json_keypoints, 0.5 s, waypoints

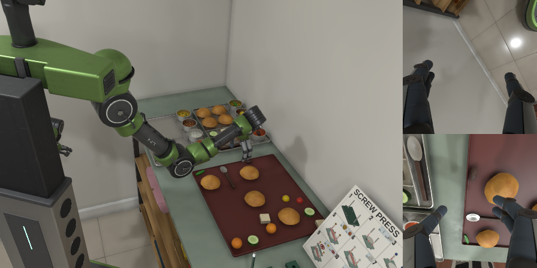R 507 -563 934, 1 1 -100, -70 -72 -1, 84, tips 0 -52 146, 12 50 147, -12 50 147. L 414 293 735, 37 7 -93, -93 11 -36, 126, tips 0 75 145, 12 -74 147, -12 -74 147. Base. Camera -820 -727 2002, 78 20 -59, 26 -96 3
{"right": {"points": [505.8, -563.6, 1053.7, 542.8, -525.5, 934.2, 470.5, -600.2, 933.3], "thumb": [0.0, -51.6, 145.5], "index": [11.5, 49.6, 146.7], "middle": [-11.5, 49.5, 146.8]}, "left": {"points": [369.7, 284.4, 846.0, 346.1, 300.8, 708.4, 481.6, 285.3, 761.0], "thumb": [0.0, 75.2, 145.4], "index": [11.5, -74.1, 146.5], "middle": [-11.5, -74.1, 146.5]}, "base": [0.0, 0.0, 0.000]}

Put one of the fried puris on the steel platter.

{"right": {"points": [458.7, -630.0, 1044.6, 498.8, -595.4, 924.9, 419.0, -663.0, 924.3], "thumb": [0.0, -51.8, 145.5], "index": [11.5, 50.7, 146.6], "middle": [-11.5, 49.9, 146.8]}, "left": {"points": [369.6, 284.3, 846.1, 346.1, 300.6, 708.6, 481.5, 285.1, 761.1]}}
